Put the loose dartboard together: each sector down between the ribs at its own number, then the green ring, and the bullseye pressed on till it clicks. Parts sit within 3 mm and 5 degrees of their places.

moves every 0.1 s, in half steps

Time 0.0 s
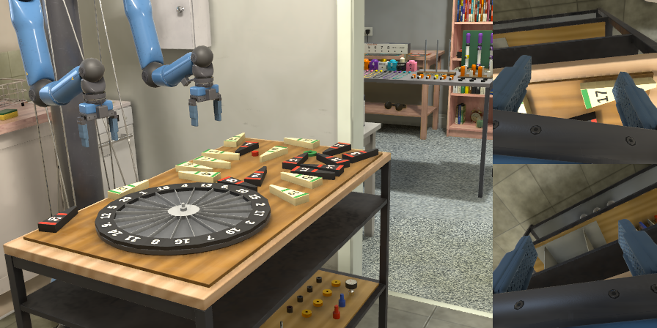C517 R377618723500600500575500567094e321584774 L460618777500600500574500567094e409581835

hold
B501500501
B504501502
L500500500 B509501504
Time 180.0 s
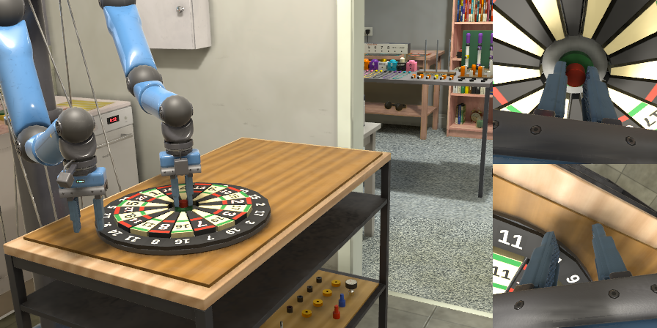C517 R407625559500600499400500493040e363591622 L455629602500600500598500518022e425564676

L499524502
hold
hold
L502508501
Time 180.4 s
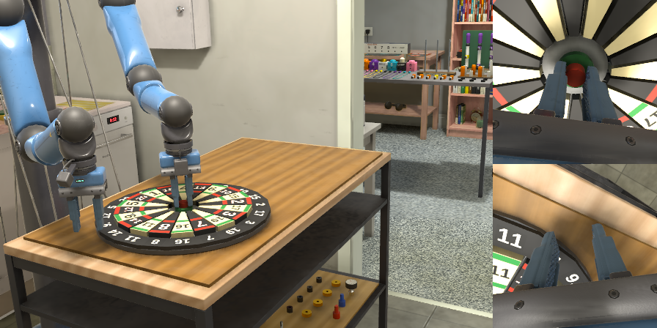C517 R407625560501600499400501493040e363591622 L455629602500600499598500518022e425563676

L502498501
L502496501
hold
L500494500
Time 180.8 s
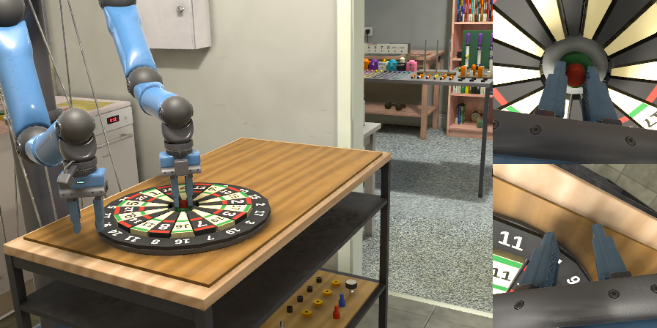C517 R408625559500600499400500493040e363591621 L455629602500600500598501518022e425564676

hold
L500496500500500500512
hold
R499496502498500499540
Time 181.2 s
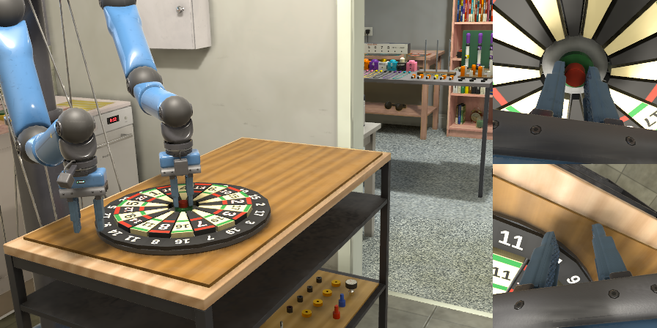C517 R408625559500600499400500493040e363591622 L455629602500600500598500518032e425564676

R499484502493500496540 L499488502
R500470500488500492540 L500478504499500502540
R500452500484500487540 L506474519498500499540
R499438502480500486540 L513472536496500495540
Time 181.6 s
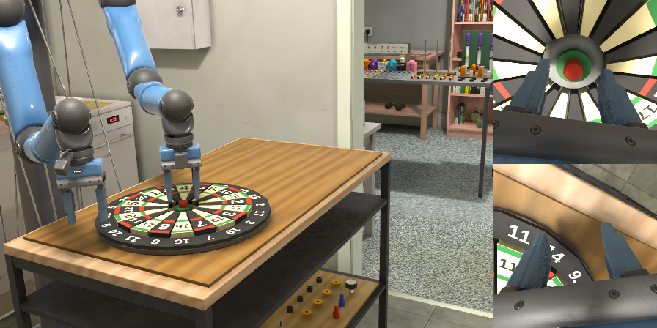C517 R408619559506599491400506492065e362592624 L455625604500600499598500518062e425567678

R499434502479500485529 L520462553492500494532
R499438502480500486500 L525454569489500495500
R501454503487500491500 L529448575489500495500
R502474501493500496500 L533446577490500493500
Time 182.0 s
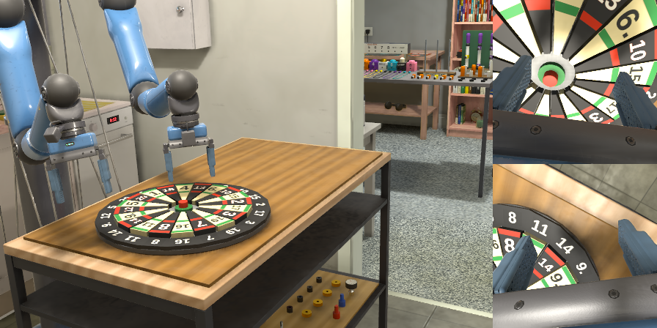C517 R407606560516596477401514491094e360594627 L461615618505599491598497518094e424578692

R501490498496500498500 L531450572490500493500
L526456563492500494500
L518470548494500495500
L511484535497498496500
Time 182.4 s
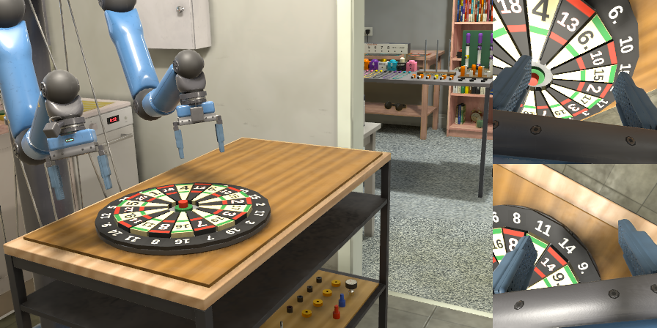C517 R408604559517596476402515491094e359594627 L466605631510598484598493518094e424584701

L506494519
R500498500 L504498506500500500500
hold
hold
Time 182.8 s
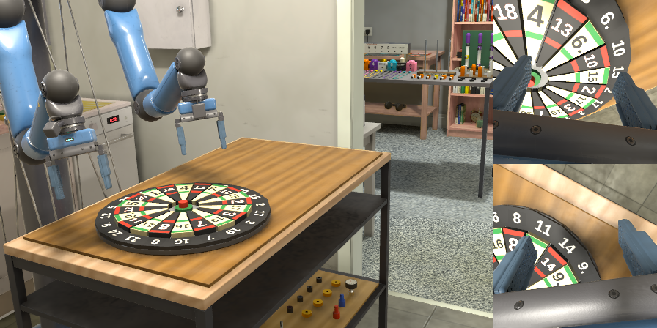C517 R408604559517596476402515491094e360594627 L467604634510598483598493519094e424585703

hold
hold
hold
L497498501
hold
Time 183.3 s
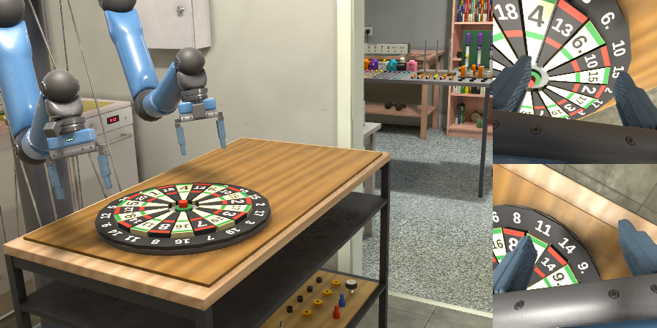C517 R408604559517596476402515491094e360594627 L467604634510598484598493519094e424585703

hold
L500500500
hold
hold
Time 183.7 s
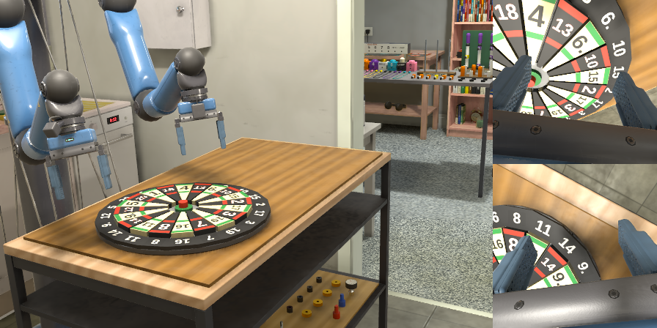C517 R408604559517596476402515491094e360594627 L467604634510598484598493519094e424585703

hold
hold
hold
hold
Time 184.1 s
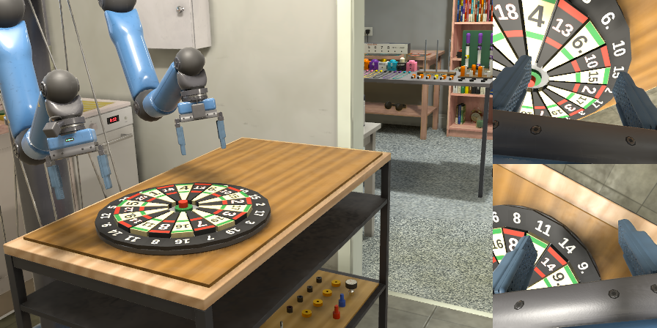C517 R408604559517596476402515491094e360594627 L467604634510598484598493519094e424585703

done
